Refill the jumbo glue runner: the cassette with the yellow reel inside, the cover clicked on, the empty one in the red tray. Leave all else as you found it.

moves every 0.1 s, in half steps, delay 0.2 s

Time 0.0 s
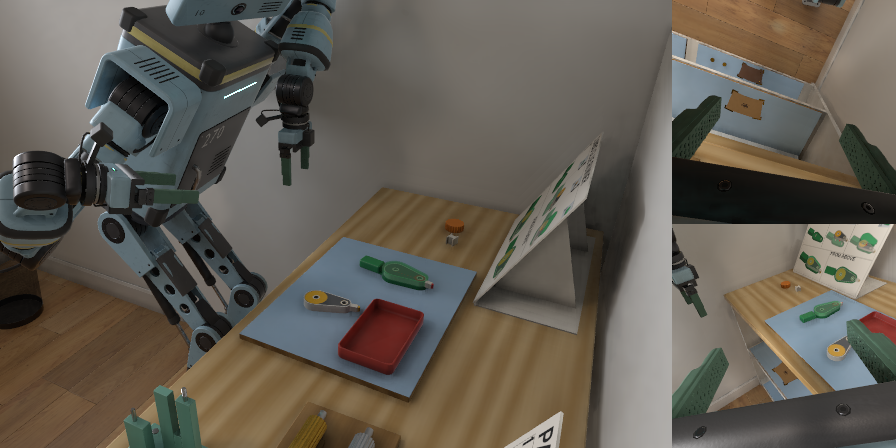C527 R437591461582526551555489417110e353627478 L477629568500600500532500595110e492514614

hold
B500499500
B499495500
B498489500
B498484500
B497479500
B496475500
B496472500
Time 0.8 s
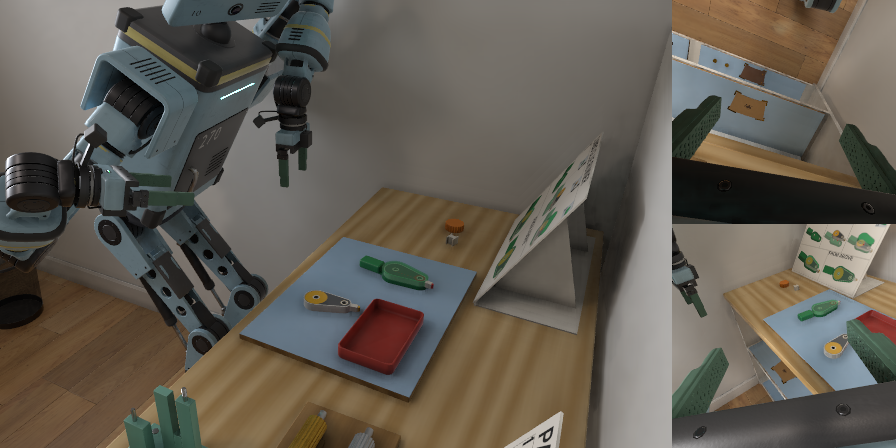C527 R435591456582526551555489417110e350627472 L474629564500600500532500595110e489514608

B495469500
B495467501
B495465501
B495464500
B494464500
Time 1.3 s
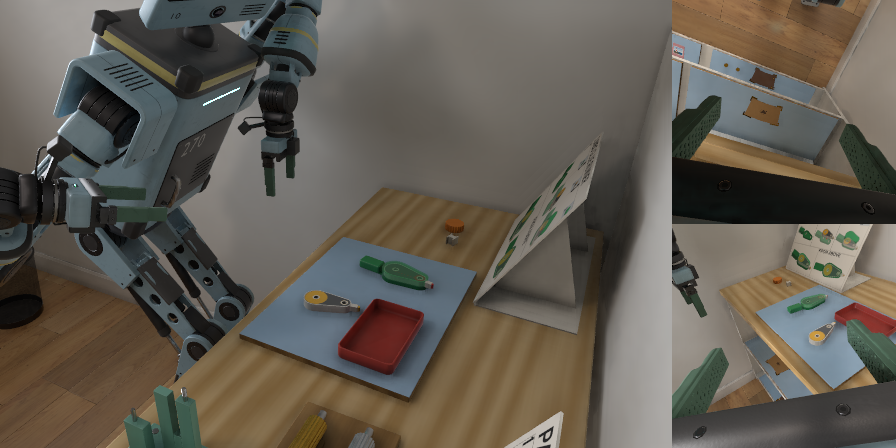C527 R427591441582526551555489417110e342627456 L466629549500600500532500595110e481514592

B494465500
B495467500
B495469500
B496472500
B497476500
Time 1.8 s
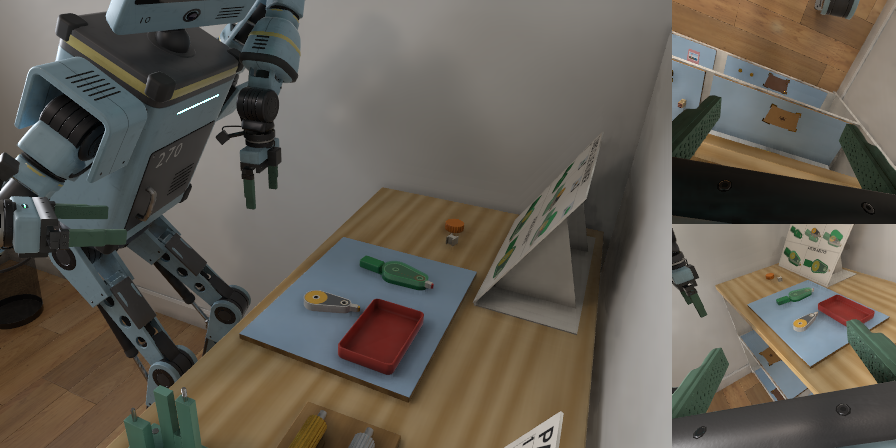C527 R417591422582525551555489417110e333627439 L457629530500600500532500595110e472514575

B497480500
B497484500
B498489500
B499494500
hold
